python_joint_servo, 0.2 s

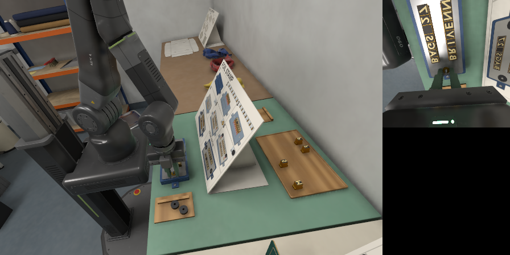R joints 22 32 128 0 20 -108, 278 -159 37, 0 0 -100, 100 -7 0, 16. Torso joints 444. Base. Camera 370 -568 541, -1 78 -62, 98 -10 -14
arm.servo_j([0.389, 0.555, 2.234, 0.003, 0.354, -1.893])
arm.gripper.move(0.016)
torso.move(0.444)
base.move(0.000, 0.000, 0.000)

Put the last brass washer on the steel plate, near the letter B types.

arm.servo_j([0.388, 0.560, 2.234, 0.001, 0.347, -1.891])
arm.gripper.move(0.031)
